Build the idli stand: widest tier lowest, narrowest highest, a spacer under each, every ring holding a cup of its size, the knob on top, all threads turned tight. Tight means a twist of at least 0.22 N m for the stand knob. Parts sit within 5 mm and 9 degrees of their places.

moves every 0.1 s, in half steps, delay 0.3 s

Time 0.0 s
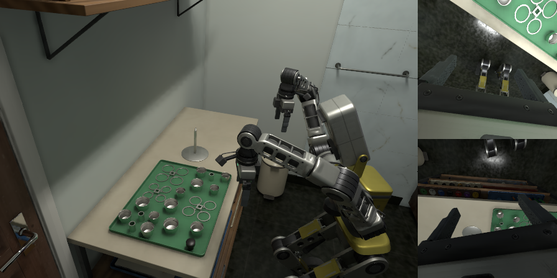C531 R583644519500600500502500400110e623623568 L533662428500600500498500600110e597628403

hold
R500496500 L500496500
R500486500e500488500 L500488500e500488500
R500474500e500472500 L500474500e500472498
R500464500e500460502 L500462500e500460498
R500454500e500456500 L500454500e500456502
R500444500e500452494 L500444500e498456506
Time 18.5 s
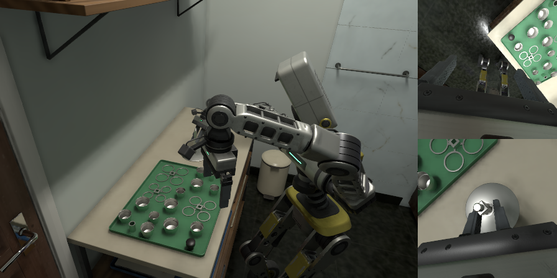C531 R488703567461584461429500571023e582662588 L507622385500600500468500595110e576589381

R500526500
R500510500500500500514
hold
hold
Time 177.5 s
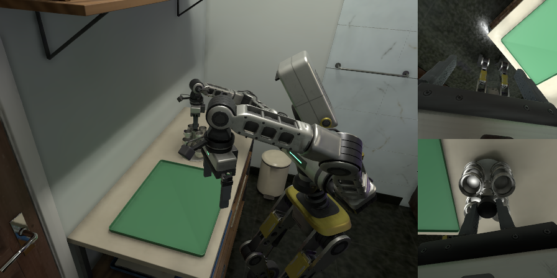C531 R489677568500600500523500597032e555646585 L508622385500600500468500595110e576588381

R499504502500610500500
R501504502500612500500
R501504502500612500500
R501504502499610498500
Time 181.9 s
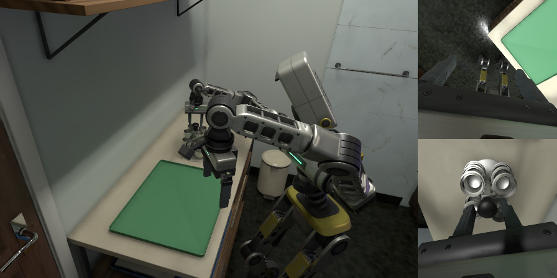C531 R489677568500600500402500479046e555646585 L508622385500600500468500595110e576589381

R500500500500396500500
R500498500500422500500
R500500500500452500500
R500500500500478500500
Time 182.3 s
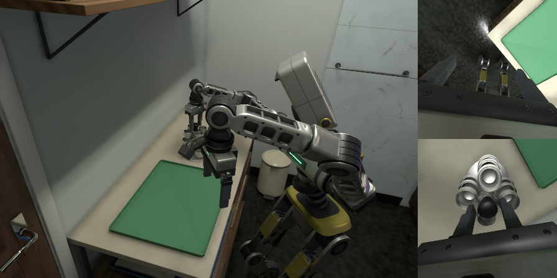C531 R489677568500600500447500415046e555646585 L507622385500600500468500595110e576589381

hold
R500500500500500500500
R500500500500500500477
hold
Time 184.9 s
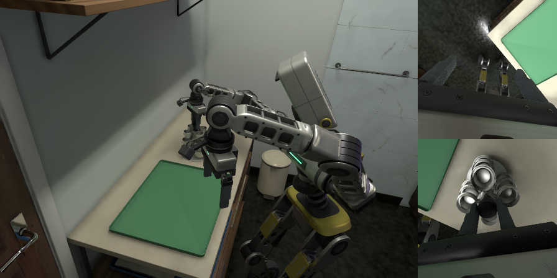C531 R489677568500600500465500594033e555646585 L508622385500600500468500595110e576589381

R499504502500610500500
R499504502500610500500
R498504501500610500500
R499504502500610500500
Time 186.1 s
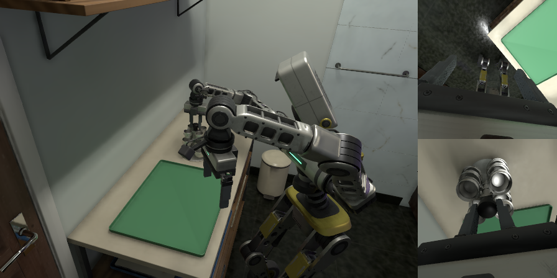C531 R489677568500600500590500456033e555646585 L508622385500600500468500595110e576589381

R501504502500526500500
hold
R501504502500502500500
hold
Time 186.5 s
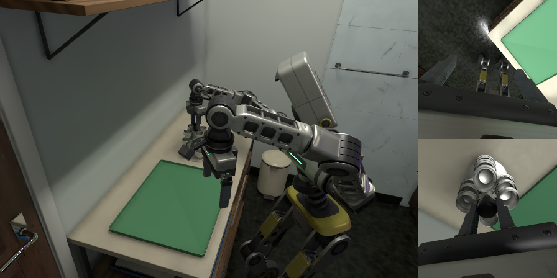C531 R489677568500600500556500417033e555646585 L508622385500600500468500595110e576589381

hold
R501504502500500500513
hold
hold
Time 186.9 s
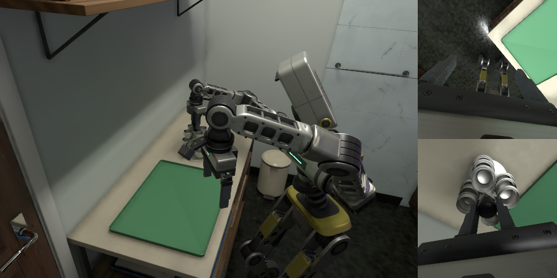C531 R489677568500600500554500416033e555646585 L508622385500600500468500595110e576589381

hold
R499498498500496500500
R499498498500484500500
R500498500500466500500
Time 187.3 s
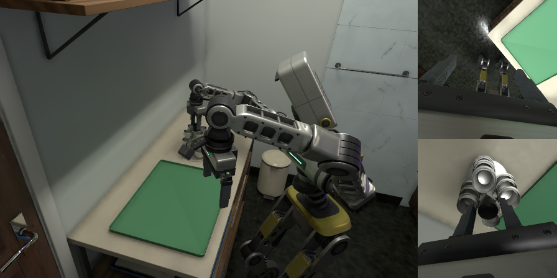C531 R489678568500600500554500416046e555646586 L507622385500600500468500595110e576589381

R500498500500436500500
R500498500500408500500
R500500500500394500500
R500500500500392500500
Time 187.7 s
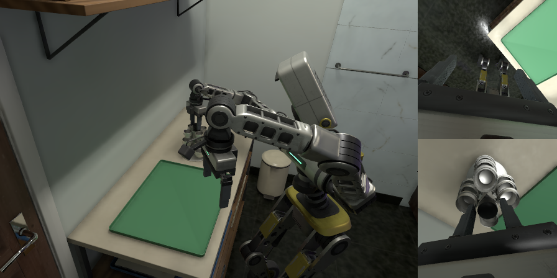C531 R489677568500600500569500427046e555646585 L507622385500600500468500595110e576589381

R500500500500392500500
R498500501500390500500
R498500501500390500500
R500500500498392501500
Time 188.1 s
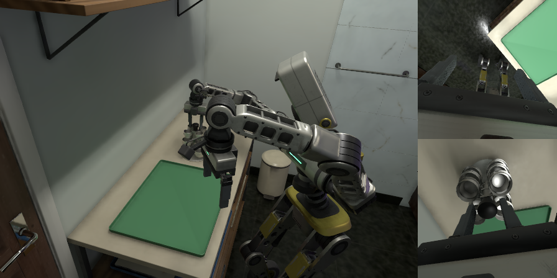C531 R489677568501600500600499495046e555645585 L507622385500600500468500595110e576589381

R500500500498392501500
R500500500501392502500e502506499
R500500500501392502500
R500500500500392500500
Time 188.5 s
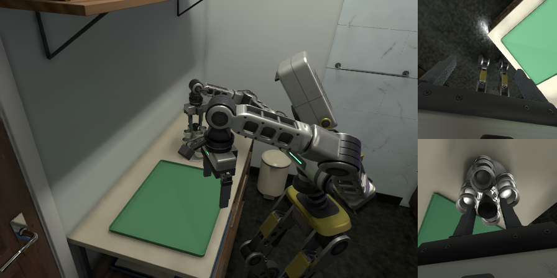C531 R489677568501600500573500568046e555645585 L507622385500600500468500595110e576589381

R500500500500390500500
R500500500500390500500
R500500500500392500500
R500500500500392500500
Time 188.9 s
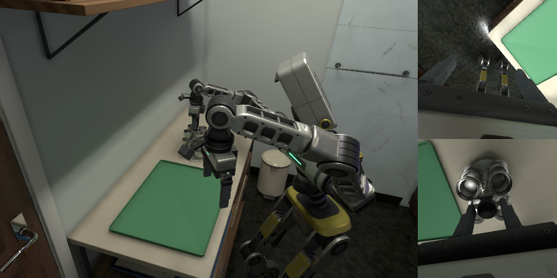C531 R489677568500600500502500600046e555646586 L508622385500600500468500595110e576589381

R500500500500392500500
R500500500500392500500
R500500500500392500500
R500500500500390500500
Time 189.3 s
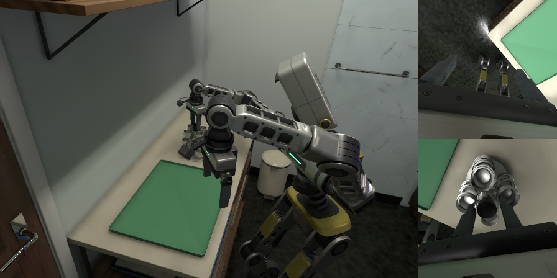C531 R489677568500600500430500571046e555645586 L507622385500600500468500595110e576589381

R500500500500390500500e502500501
R500500500500392500500e498508499 Le500498500
R500500500500392500500
R500500500500382500500
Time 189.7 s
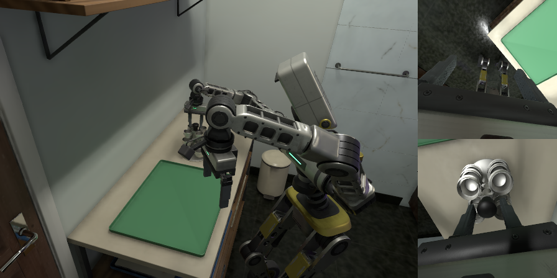C531 R489677568500600500400500500046e556645586 L508622385500600500468500595110e576589381

R500502500500386500500
R500502500500396500500
R500500500500422500500
R500500500500452500500
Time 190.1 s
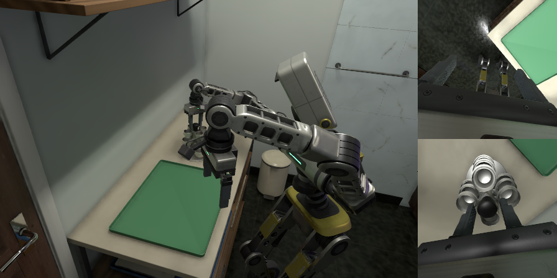C531 R489677568500600500430500428046e555646585 L507622385500600500468500595110e576589381

R500500500500478500500
hold
hold
R500500500500500500477
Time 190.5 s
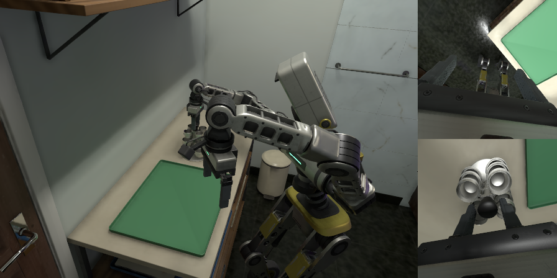C531 R489677568500600500473500404046e555646586 L508622385500600500468500595110e576589381

hold
hold
hold
hold
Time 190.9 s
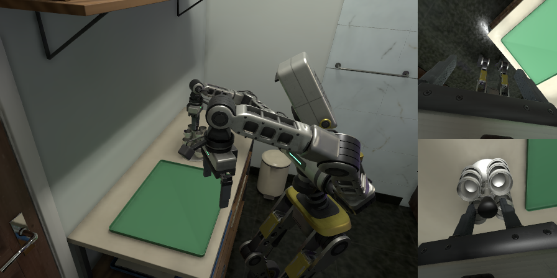C531 R489677568500600500475500403032e555646585 L508622385500600500468500595110e576589381

hold
R500500500500516500500
R500502500500536500500
R500502500500566500500
R500502500500592500500
R500502500500606500500
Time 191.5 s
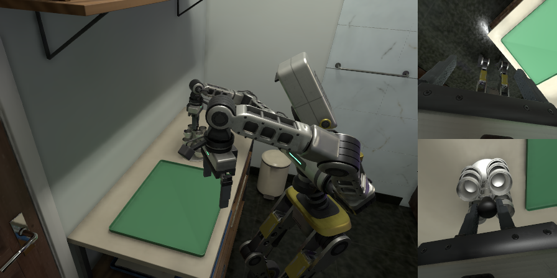C531 R489677568500600500467500406032e555646586 L507622385500600500468500595110e576589381

R500502500500608500500
R500502500500608500500
R500502500500610500500
R500502500500610500500
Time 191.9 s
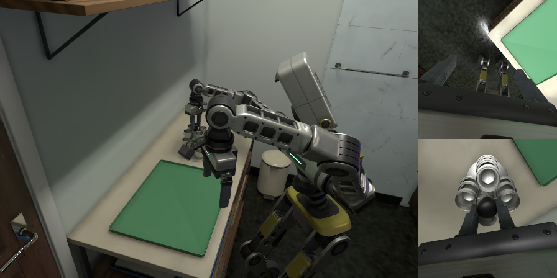C531 R489678568500600500415500447032e556646586 L508622385500600500468500595110e576589381

R500502500500608500500
R500502500500608500500
R500502500500608500500
R498502501500608500500
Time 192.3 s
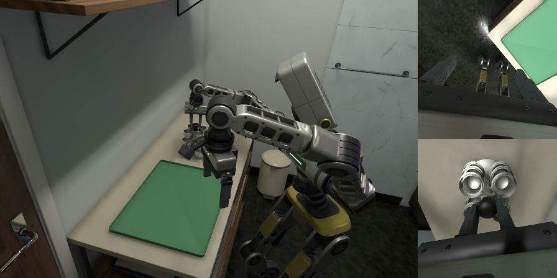C531 R489678568500600500403500523032e556645586 L508622385500600500468500595110e576589381

R498502501500608500500
R498502501500610500500
R498502501500610500500e498508501 Le500500500
R498502501500608500500
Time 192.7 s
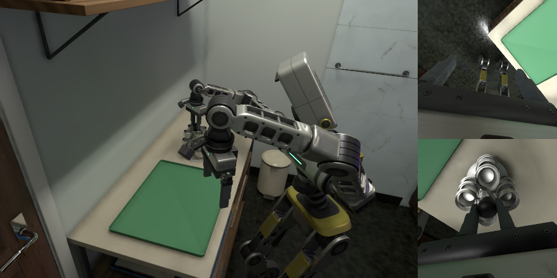C531 R489678568500600500448500586032e556645586 L508622385500600500468500595110e576589381

R498502501500614500500
R498502501500612500500
R499502502500610500500
R499502502500610500500
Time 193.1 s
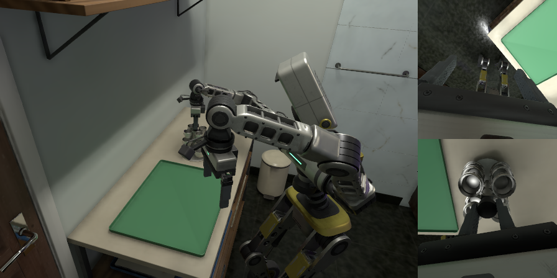C531 R489678568500600500525500597032e555646585 L508622385500600500468500595110e576589381

R499502502500608500500
R499502502500608500500
R499502502500610500500
R499502502500610500500
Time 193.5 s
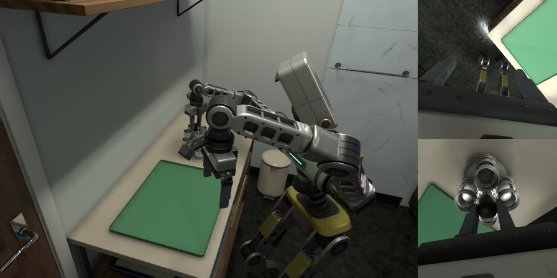C531 R489678568500600500587500550032e555646585 L508622385500600500468500595110e576589381

R499502502500608500500
R501504502500608500500
R501504502500604500500
R501502502500580500500
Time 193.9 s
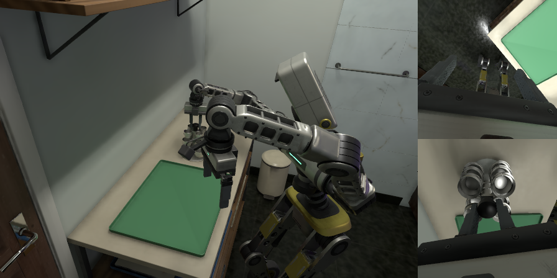C531 R489678568500600500596500473032e555645586 L508622385500600500468500595110e576589381

R501502502500552500500
R501502502500526500500
hold
hold
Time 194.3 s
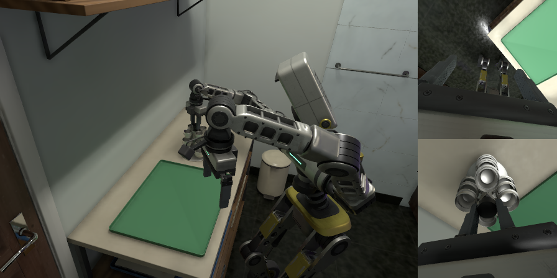C531 R489678568500600500560500420032e556645586 L507622385500600500468500595110e576589381

R501502502500500500514
hold
hold
hold
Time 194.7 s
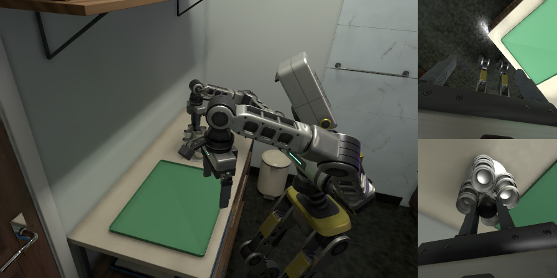C531 R489678568500600500554500416032e556645586 L508622385500600500468500595110e576589381

R499500498500496500500
R500498500500484500500
R500498500500466500500
R500498500500436500500
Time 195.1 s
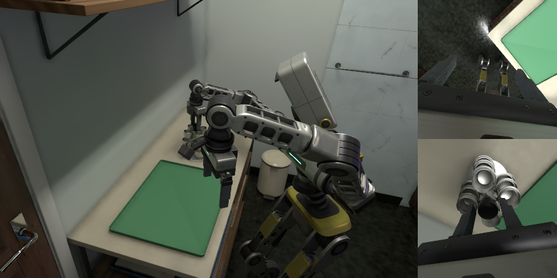C531 R489678568500600500554500416046e556645586 L508622385500600500468500595110e576589381

R500500500500408500500
R500500500500394500500
R500500500500392500500
R500500500500392500500
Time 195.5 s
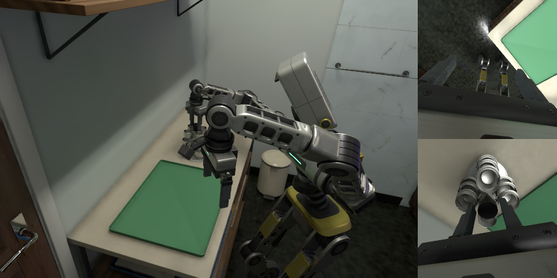C531 R489678568500600500580500439046e556645586 L508622385500600500468500595110e576589381

R500500500500392500500
R500500500500392500500
R500500500500390500500
R500500500501390502500
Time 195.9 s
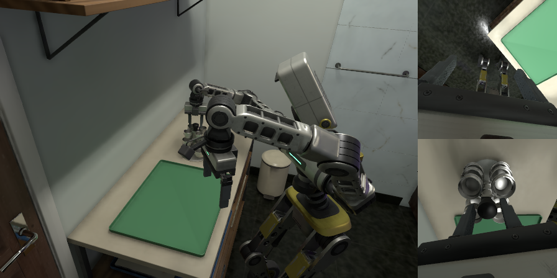C531 R489678568500600500599500514046e556645586 L507622385500600500468500595110e576589381

R500500500500392500500
R500500500500392500500
R500500500500392500500
R500500500500392500500
